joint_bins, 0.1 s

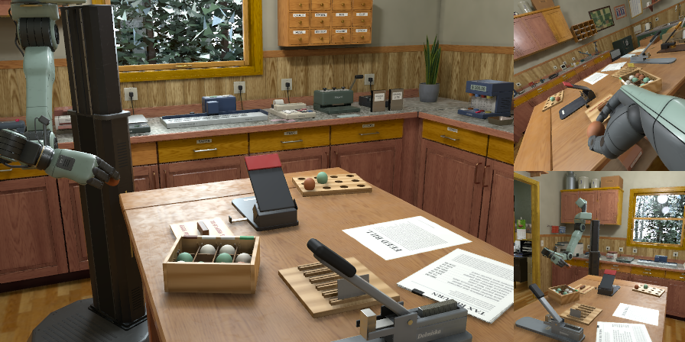R joints -52 28 82 65 -105 -6, 204 517 184, -81 -17 -56, -19 98 -3, 17, tips 20 31 148, 20 81 150, 8 54 76, -14 51 68. Torso joints 708. Base. Camera 977 1707 574, -74 -62 -27, -64 77 -2

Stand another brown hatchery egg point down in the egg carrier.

128 128 128 128 128 128 4 128 128 128 128 128 128 128 128 128 128 128 128 128 145 128 136
